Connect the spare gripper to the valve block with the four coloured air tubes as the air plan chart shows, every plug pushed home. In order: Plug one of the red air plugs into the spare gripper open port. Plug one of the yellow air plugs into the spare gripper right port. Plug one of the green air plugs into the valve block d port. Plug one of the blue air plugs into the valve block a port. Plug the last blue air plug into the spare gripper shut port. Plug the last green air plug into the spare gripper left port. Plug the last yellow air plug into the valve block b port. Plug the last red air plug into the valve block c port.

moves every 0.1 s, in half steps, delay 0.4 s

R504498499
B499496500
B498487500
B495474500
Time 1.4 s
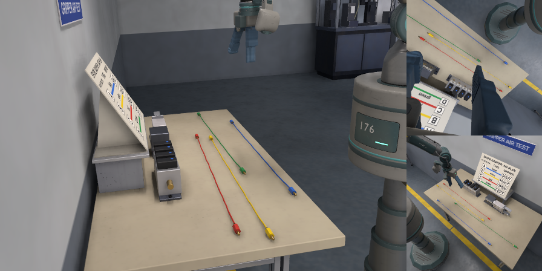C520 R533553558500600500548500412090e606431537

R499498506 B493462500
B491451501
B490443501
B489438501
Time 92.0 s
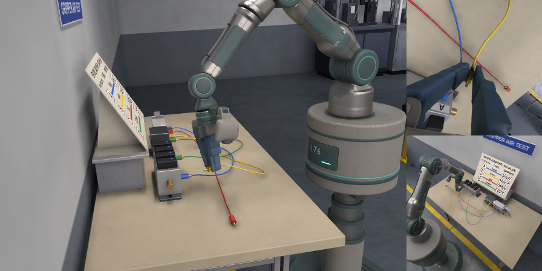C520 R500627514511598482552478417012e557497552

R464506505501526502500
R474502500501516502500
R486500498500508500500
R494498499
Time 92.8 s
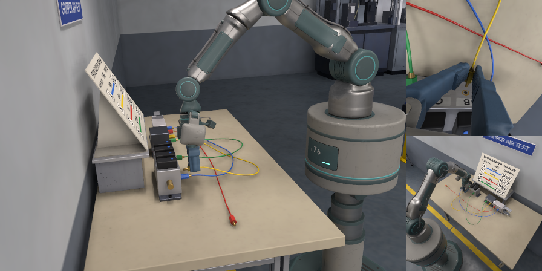C520 R485632522504598480518479404012e550503558

hold
hold
hold
R503498498
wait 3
R503496500
hold
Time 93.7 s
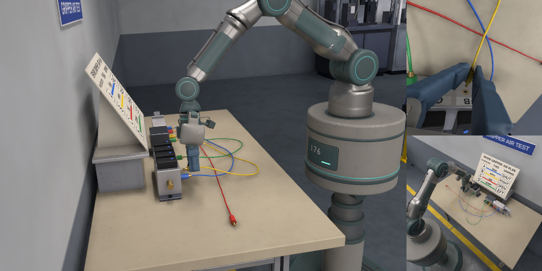C520 R485632522504598480518479404012e549504557

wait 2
R493498498500500503500
R485498497
R485498497
R489498499
R492496499
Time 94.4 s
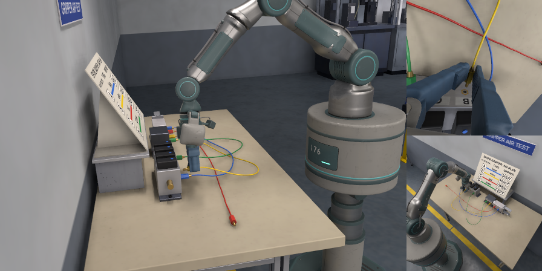C520 R484631522503598479518479404012e549504557

R493496498
R490498497
R490498497
R486498498
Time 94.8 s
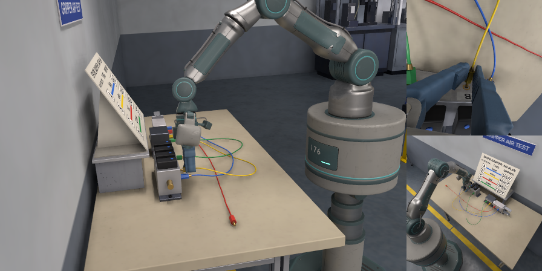C520 R481631521503598479518479404012e548506557

R482498496
R482498496
R480498497
R483498498
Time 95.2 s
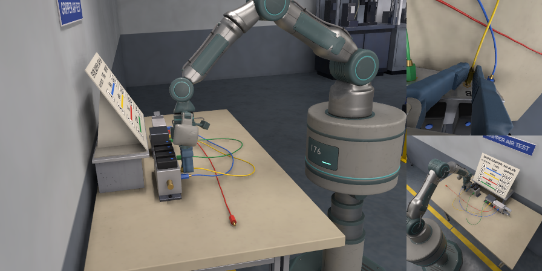C520 R479631521503598479518479404012e547507557

hold
R494498499
R500498500
R503498500
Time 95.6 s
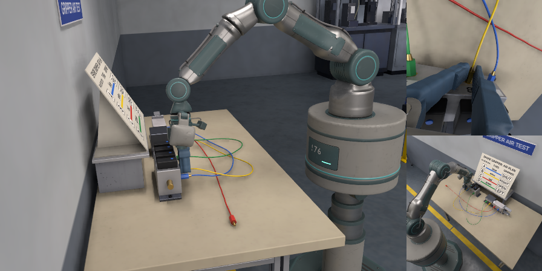C520 R478632520504598480518479404011e546509557

R507498502
hold
hold
R507498502500500500510
R507498502500500500508
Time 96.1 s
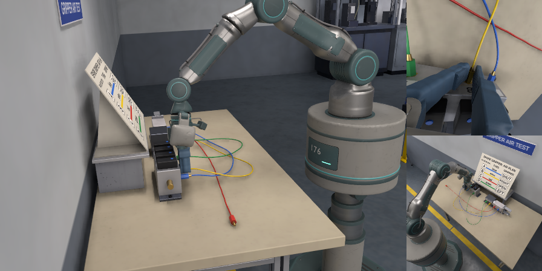C520 R478632520503598479518479404011e546508557

hold
hold
R504498502
hold
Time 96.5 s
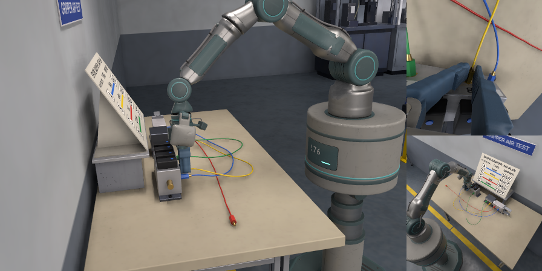C520 R478632520503598479518479404012e547507557

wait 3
R503494500
R503488500
R507476502
R514468502500498500500
R526468500500490500500
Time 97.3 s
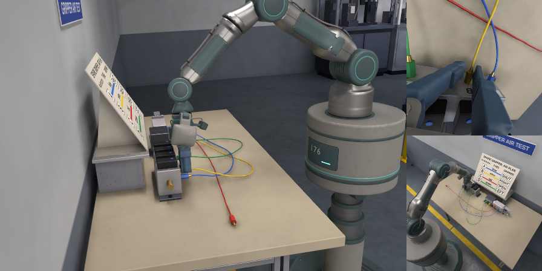C520 R478631520503598479518479404020e547507557

R540474497500480500510
R550482486500470500500
R556490474500462500500
R553494461502460499500
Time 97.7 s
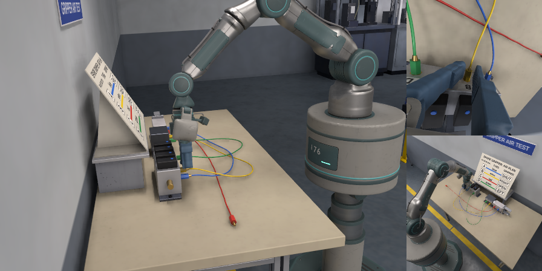C520 R481626521503598479521479404020e550503558

R549496452502460499500
R541498445500460500500
R534498443500460500500
R529498442500460500500
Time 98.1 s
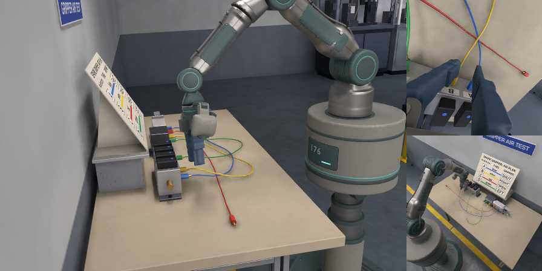C520 R491624516508598481544479413030e554499555

R528498441499460498500
R526498442499460498500
R526496442500460500500
R526498442500460500500
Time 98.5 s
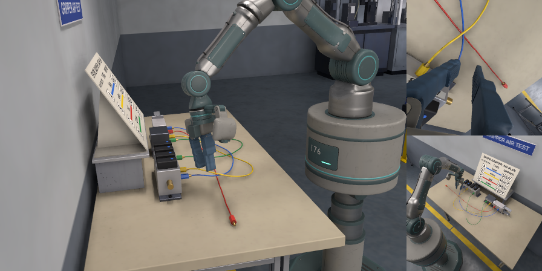C520 R498624504513598485568480429030e556500547

R526498442500460500500
R524500443500460500500
R526504445500460500500
R524512446500462500500
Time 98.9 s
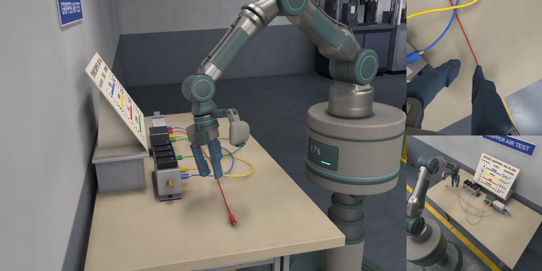C520 R504624491517598489586480453030e558504539

R524516449499462498500
R520518457499460498500
R516518465500460500500
R512516476500466500500
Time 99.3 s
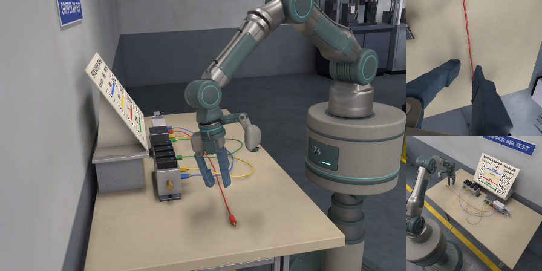C520 R508626479520598495596480479030e559510531

R507510487500474500500
R504504495500484500500
R503500498500492500500
R501498502
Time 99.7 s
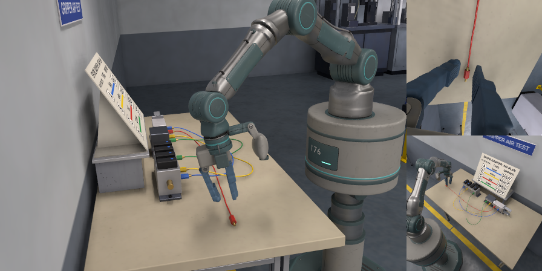C520 R512630471521598501598479507030e560517524

hold
hold
hold
hold
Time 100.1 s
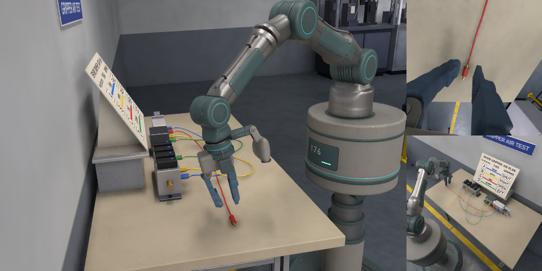C520 R512631469521598503597479515030e560518522

hold
hold
R501498504
hold
R501496504
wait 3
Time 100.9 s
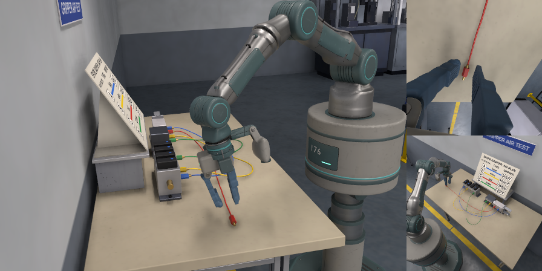C520 R512631470521598503597479514030e560518522

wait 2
R502512493498502501490
R505526486
R505536484500504500500
R503534485
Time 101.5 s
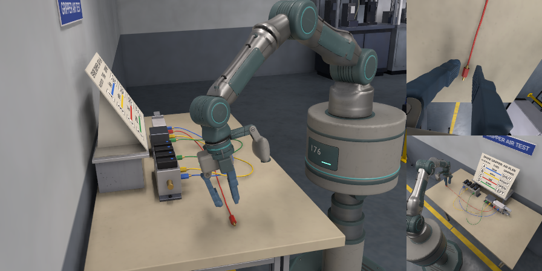C520 R512631470521598503597479514030e560518522

R502530493
R502522499498500501500
R500516503
R500512503
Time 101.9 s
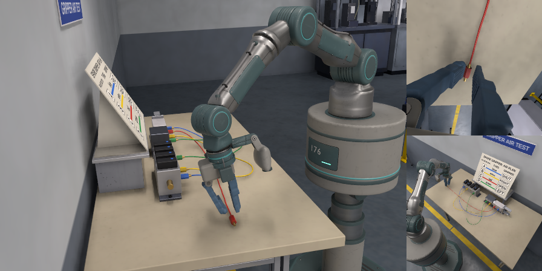C520 R512638466521598503597479512020e559524520

hold
hold
R501500502500500500480
hold
